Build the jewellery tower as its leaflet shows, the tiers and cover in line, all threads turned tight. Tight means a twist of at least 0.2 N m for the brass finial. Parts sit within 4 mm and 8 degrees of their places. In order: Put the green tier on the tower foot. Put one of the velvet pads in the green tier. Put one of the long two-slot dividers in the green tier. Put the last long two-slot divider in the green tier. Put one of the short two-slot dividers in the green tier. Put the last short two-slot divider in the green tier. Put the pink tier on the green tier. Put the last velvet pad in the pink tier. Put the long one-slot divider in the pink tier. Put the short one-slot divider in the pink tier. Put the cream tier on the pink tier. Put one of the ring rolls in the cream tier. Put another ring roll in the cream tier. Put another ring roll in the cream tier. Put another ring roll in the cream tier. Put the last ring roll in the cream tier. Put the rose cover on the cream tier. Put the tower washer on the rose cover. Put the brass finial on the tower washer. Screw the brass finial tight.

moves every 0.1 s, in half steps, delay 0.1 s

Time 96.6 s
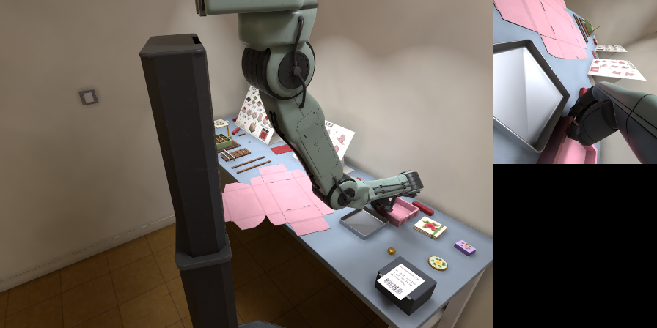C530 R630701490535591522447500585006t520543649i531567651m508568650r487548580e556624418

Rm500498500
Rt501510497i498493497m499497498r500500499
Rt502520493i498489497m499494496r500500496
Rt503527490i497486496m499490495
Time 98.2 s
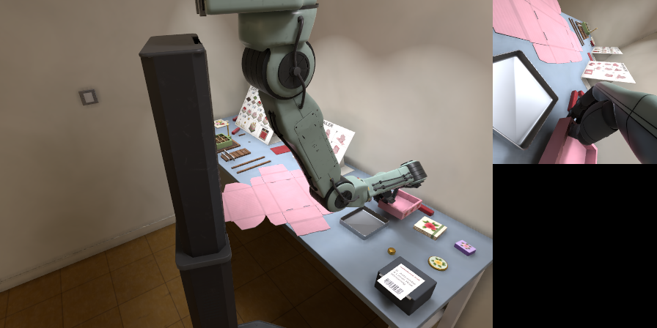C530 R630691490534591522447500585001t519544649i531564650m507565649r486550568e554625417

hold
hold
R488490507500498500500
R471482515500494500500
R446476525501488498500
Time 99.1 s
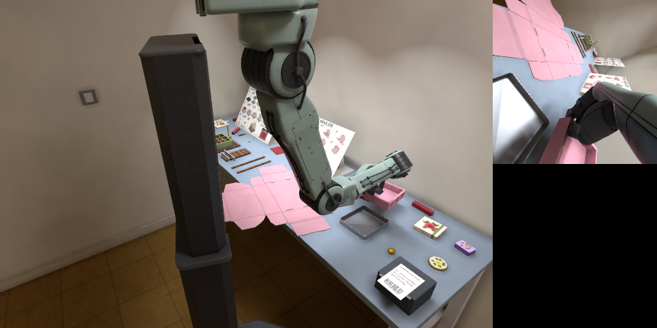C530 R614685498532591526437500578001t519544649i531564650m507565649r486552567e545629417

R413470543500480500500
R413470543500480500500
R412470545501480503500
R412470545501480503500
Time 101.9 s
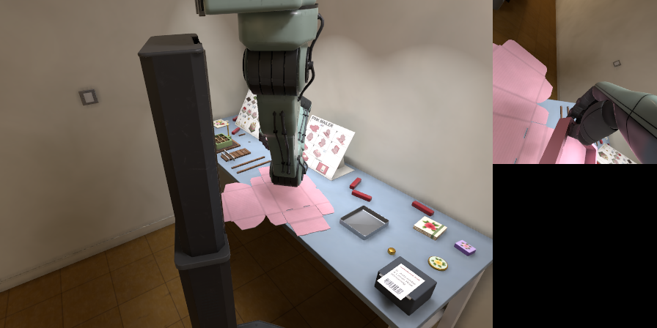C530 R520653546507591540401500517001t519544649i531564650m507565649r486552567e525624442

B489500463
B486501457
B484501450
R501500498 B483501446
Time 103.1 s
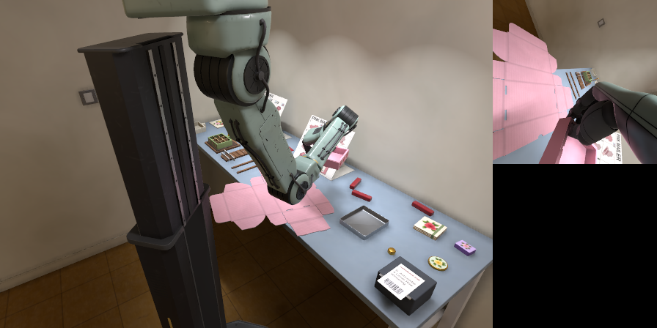C530 R567653516525591533420500561001t519544649i531564650m507565649r486552567e523624423

B484501448
B486501455
R500500500 B488501461
B490501469
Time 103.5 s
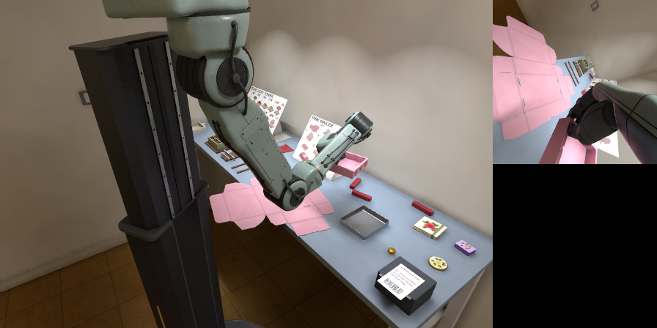C530 R578653502530591528431500573001t519544649i531564650m507565649r486552567e520624417

R499500502 B493501477
B496500485
R499498502 B498500493
hold
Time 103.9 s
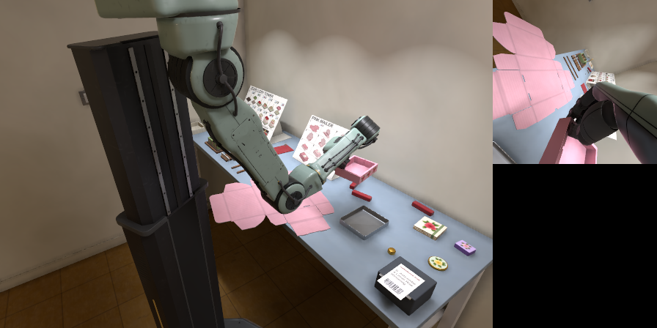C530 R582653495532591526437500577001t519544649i531564650m507565649r486552567e519624414

hold
hold
B497500498
B492500494
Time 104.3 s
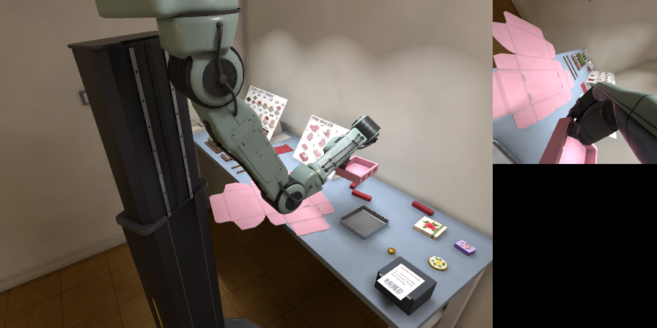C530 R583653495532591526437500578001t519544649i531564650m507565649r486552567e519624414

Rt504526490 B487500489
B481500485
B475500480
B470501476
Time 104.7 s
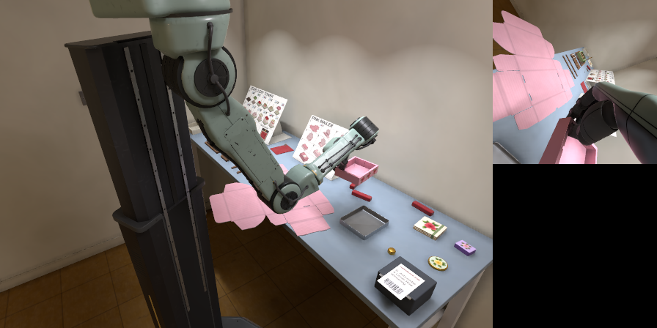C530 R581653493533591525440500580001t519544649i531564650m507565649r486552567e514624415

B465501471
B460501469
R498498499 B455501465
B451502460
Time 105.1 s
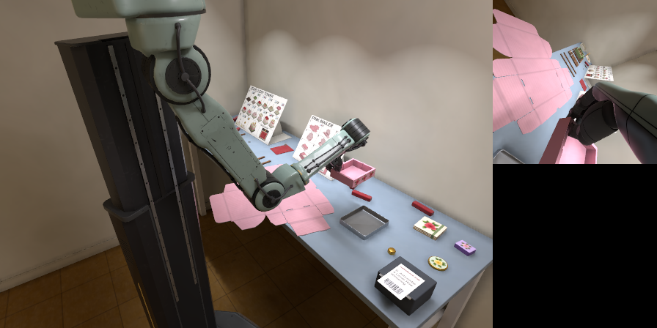C530 R575653490535591521448500585001t519544649i531564650m507565649r486552567e499624420

B448502456
R500500500 B445502455
B442502453
B439503450
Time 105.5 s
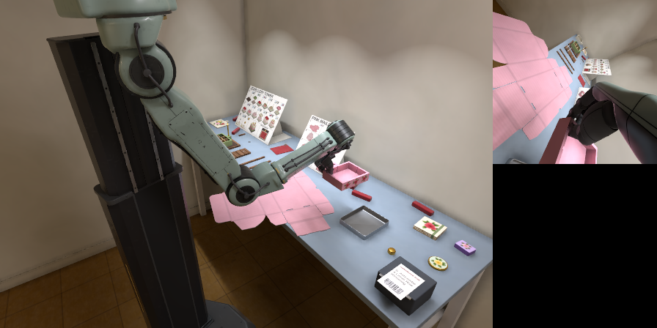C530 R567653487538591516460500592001t519544649i531564650m507565649r486552567e482624428

B438503448
B436503448
B435503448
B436503447
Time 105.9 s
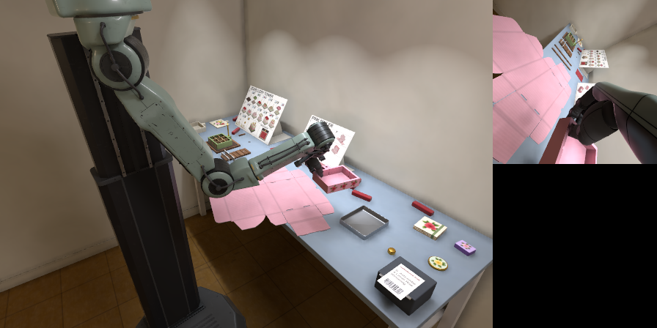C530 R558653485540591511473500596001t519544649i531564650m507565649r486552567e468624437

B436503447
B436503448
B438503449
B440503451
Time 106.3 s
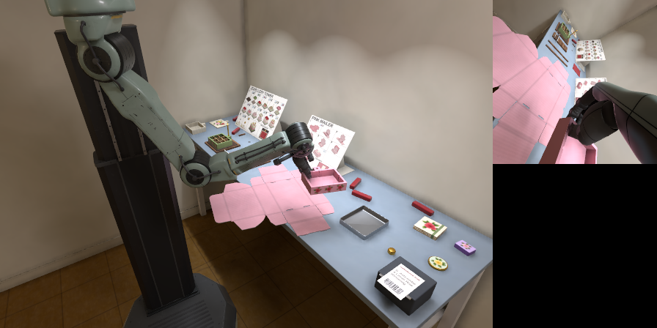C530 R547653484541591503491500600001t519544649i531564650m507565649r486552567e447624456

B442503453
B445503456
B449503459
B452502462
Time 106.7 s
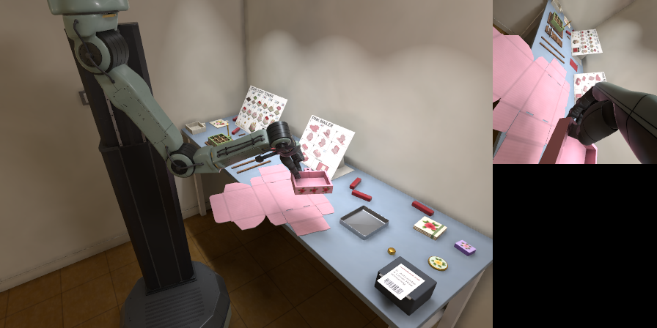C530 R538653485541591498504500600001t519544649i531564650m507565649r486552567e437624467

B456502466
B461502468
B466502472
B471501478
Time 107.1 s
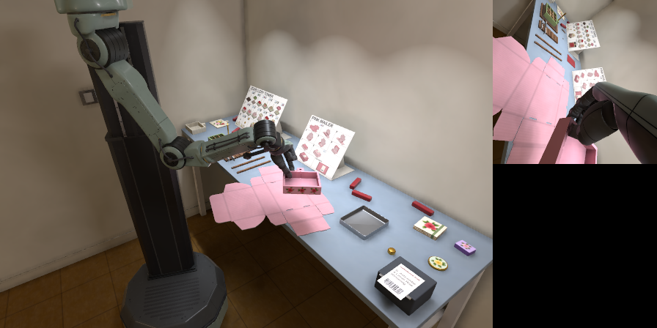C530 R531653487541591493516500599001t519544649i531564650m507565649r486552567e429624480

R501500498 B476501483
R501500503 B482501486
B487501490
B493501495
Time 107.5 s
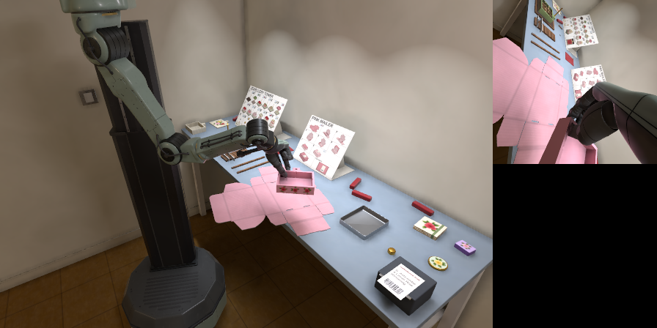C530 R528653488540591491522500598001t519544649i531564650m507565649r486552567e425624488

hold
hold
hold
hold
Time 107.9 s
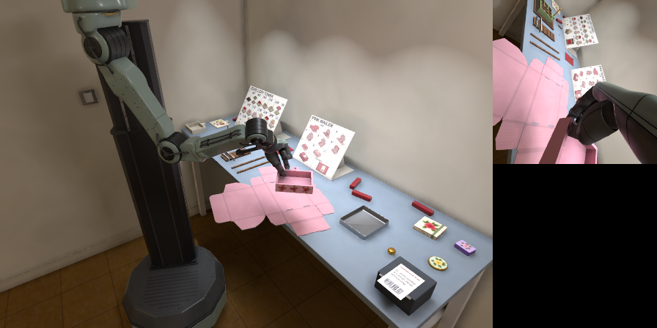C530 R527653490540591491522500598001t519544649i531564650m507565649r486552567e424624490

hold
hold
hold
B500500500
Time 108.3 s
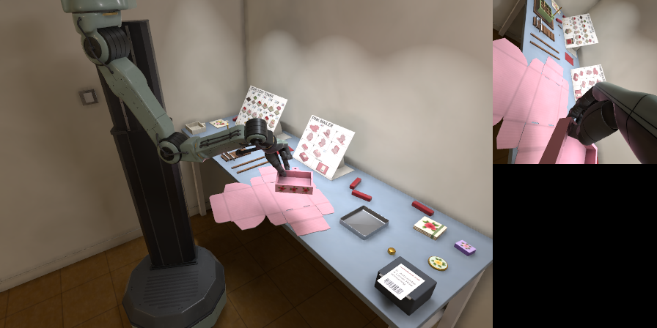C530 R527653489540591491523500597001t519544649i531564650m507565649r486552567e424624490

B498500504
B494500510
B489500519
B484500529
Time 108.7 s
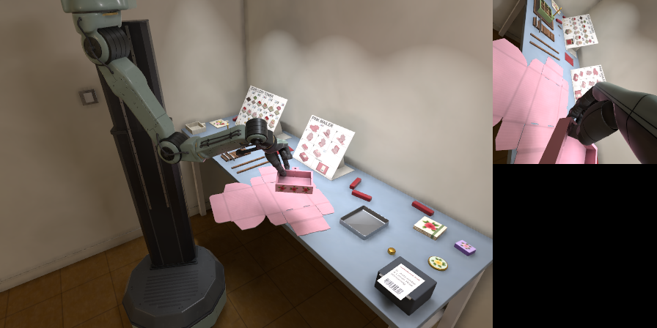C530 R527653491540591491522500598001t519544649i531564650m507565649r486552567e424624491

R499498506 B479499538
B475499545
B471498551
R499500502 B468498558
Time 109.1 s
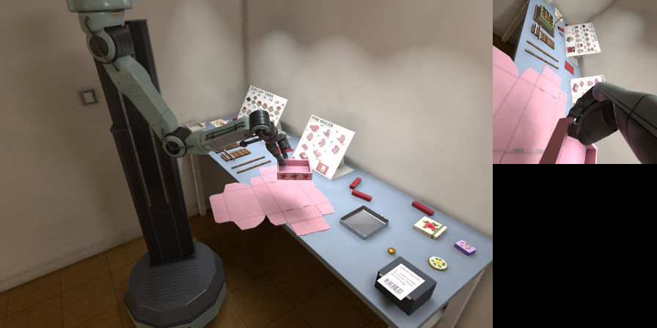C530 R528653514541591495513500599001t519544649i531564650m507565649r486552567e426624504

B465497561
R499498502 B462497565
B460497567
Rt505527489i496487495 B459496568
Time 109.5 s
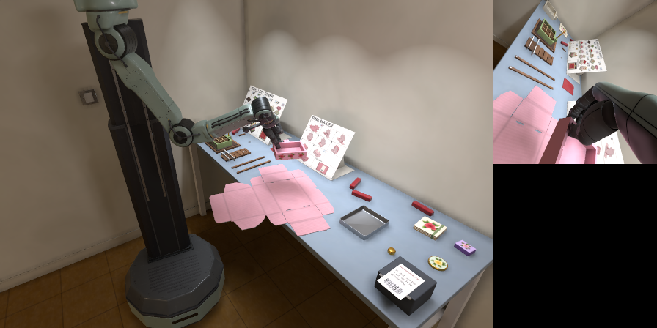C530 R524653561541591503493500600001t519544649i531564650m507565649r486552567e425624535

B458496570
R497498501 B458496567
B458496565
B460496563
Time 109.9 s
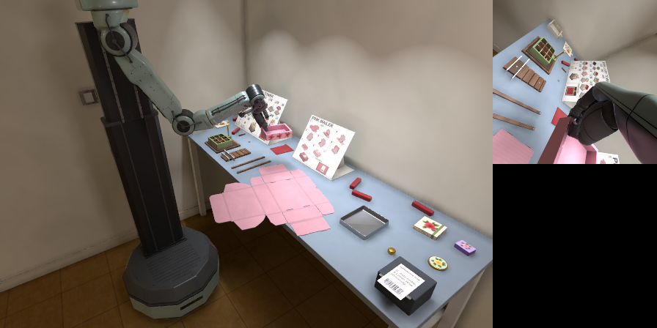C530 R511653604540591510474500597001t519545649i530565651m507565649r486552567e420624557

B461497560
B463497555
B466497553
B469497548
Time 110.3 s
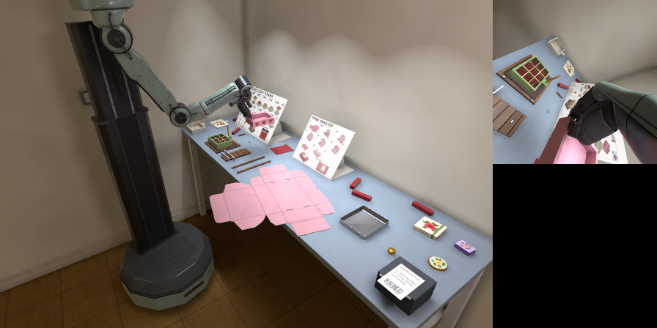C530 R489653645537591517457500590001t519545649i530565651m507565649r486552567e409624581

R502498496 B473498540
B477498533
Rt504526490 B481498529
R502500496 B485498522
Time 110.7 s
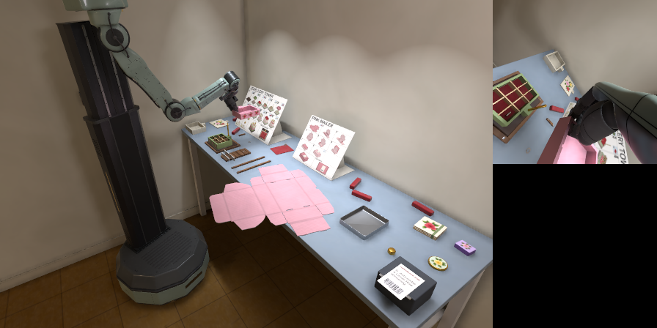C530 R468653674534591523444500583001t519545649i530565651m507565649r486552567e397624599

B490499514
R502500496 B495499508
B501499506
B507499511
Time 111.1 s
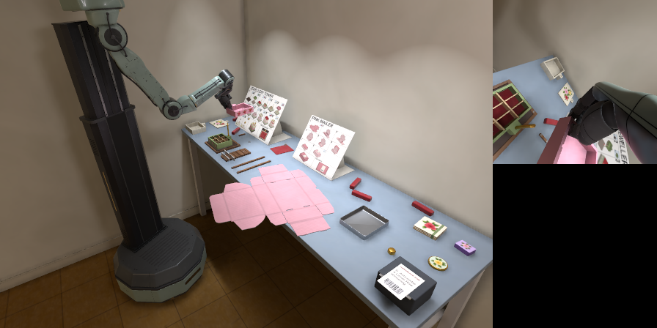C530 R461653680533591524441501581001t519545649i530565651m507565649r486552567e394624602

B513499521
B519499532
R499500502 B525500541
B531500550
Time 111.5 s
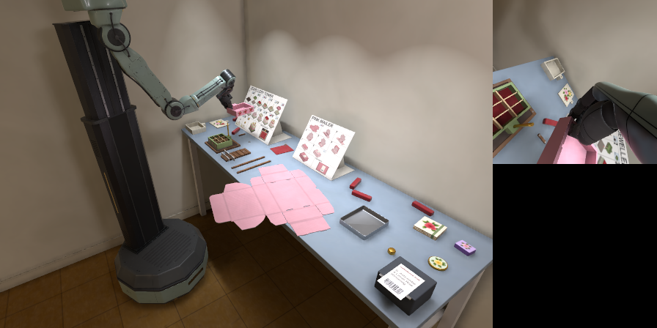C530 R462653682532591526437500578001t519545649i530565651m507565649r486552567e400624602

B535501556
B539502563
R502500501 B543503567
Rt503526490 B546503570
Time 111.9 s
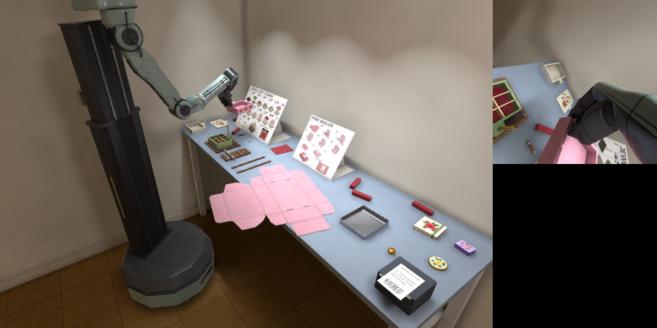C530 R460653693528591530426500567001t519545649i530565651m507565649r486552567e412624604

R499500502 B547504571
B548504573
B548504571
B547504568
